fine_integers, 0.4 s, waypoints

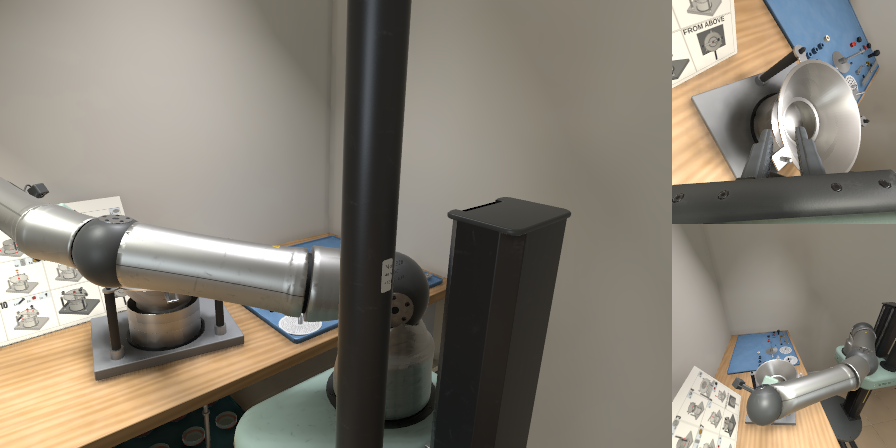R 637 243 214, 2 -70 -71, -48 -63 61, 24. Base. Camera -353 437 567, 72 -63 -29, -65 -76 2
63650,24280,21398,23071,-5815,2643,2438,0,0,0

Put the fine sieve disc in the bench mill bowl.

60065,20554,24850,24525,-5922,2311,3256,6,21,0
